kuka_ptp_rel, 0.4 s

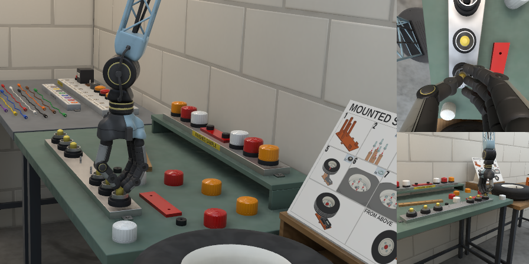R joints 36 75 2 121 7 -17 -27, 400 -223 930, 1 0 -100, 97 -26 1, 0, tips 0 -12 175, 30 8 177, 0 11 178, -30 8 177. Torso joints 933. Camera -478 -1518 1448, 64 73 -24, 76 -65 5

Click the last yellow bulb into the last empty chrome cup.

PTP_REL {A1 0.70, A2 -1.93, A3 -0.17, A4 1.46, A5 -0.55, A6 0.49, A7 -0.16}
SET_thumb({thumb_x 0.0, thumb_y -3.8, thumb_z 0.7})
SET_index({index_x 0.0, index_y 1.2, index_z -0.4})
SET_middle({middle_x 0.0, middle_y 4.7, middle_z 0.9})
SET_ring({ring_x 0.0, ring_y 1.2, ring_z -0.5})
